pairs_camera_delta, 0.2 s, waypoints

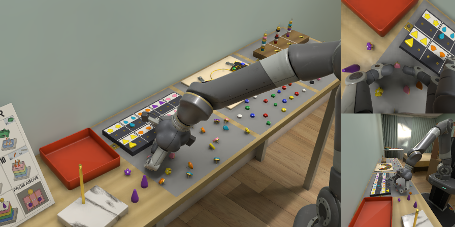R -57 127 1378, -47 57 67, 21 -66 72, 21, tips 0 -23 158, 30 122 159, 0 21 160, -30 125 157. Base. Camera 939, 5 -80 -59

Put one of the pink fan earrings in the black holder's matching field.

position x=+0 y=+6 z=+4 rotation rx=+0.1 ry=+0.0 rz=+0.0 grip=+1 thumb thumb_x=+0 thumb_y=-1 thumb_z=+0 index index_x=+0 index_y=+4 index_z=-4 middle middle_x=+0 middle_y=+0 middle_z=+0 ring ring_x=+0 ring_y=-1 ring_z=+0 | base forward=+0 left=+0 turn_left=+0.0
